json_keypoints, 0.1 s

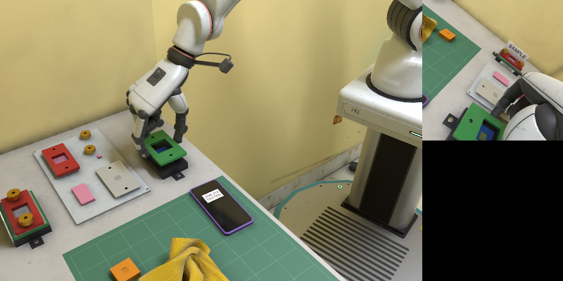R 583 -342 853, -2 0 -100, 98 -22 -1, 43, tips 21 23 176, 21 110 178, 9 64 89, -14 61 79, -31 59 72. Camera 1086 258 1449, -60 -53 -60, -66 75 0
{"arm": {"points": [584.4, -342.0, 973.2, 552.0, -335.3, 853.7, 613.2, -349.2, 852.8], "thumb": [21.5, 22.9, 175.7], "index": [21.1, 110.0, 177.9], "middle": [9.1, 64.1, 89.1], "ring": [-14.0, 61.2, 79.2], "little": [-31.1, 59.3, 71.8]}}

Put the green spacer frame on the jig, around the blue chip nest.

{"arm": {"points": [584.6, -341.8, 967.2, 559.5, -336.8, 847.5, 606.1, -347.4, 846.8], "thumb": [21.8, 29.5, 175.1], "index": [21.5, 104.0, 177.5], "middle": [9.0, 64.1, 89.1], "ring": [-14.2, 61.6, 78.9], "little": [-30.5, 59.3, 71.8]}}
